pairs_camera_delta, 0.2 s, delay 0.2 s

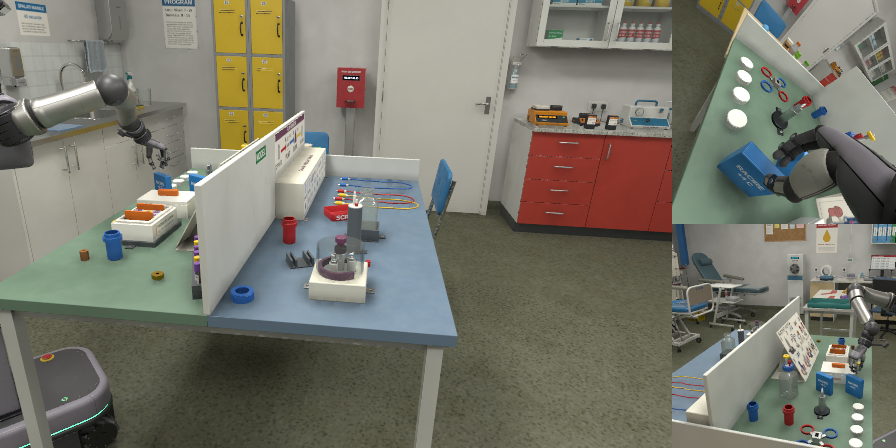R -677 -221 1790, -3 94 34, 69 -22 68, 18, tips 13 24 104, 20 55 105, 5 55 105, -8 34 55. Base. Camera 560, 3 -94 -34

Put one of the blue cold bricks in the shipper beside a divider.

position x=+0 y=+0 z=-1 rotation rx=+0.2 ry=+0.0 rz=-0.1 grip=+1 thumb thumb_x=+0 thumb_y=+0 thumb_z=+0 index index_x=+0 index_y=+0 index_z=+0 middle middle_x=+0 middle_y=+0 middle_z=+0 ring ring_x=+0 ring_y=+0 ring_z=+0 | base forward=+37 left=+24 turn_left=-0.8
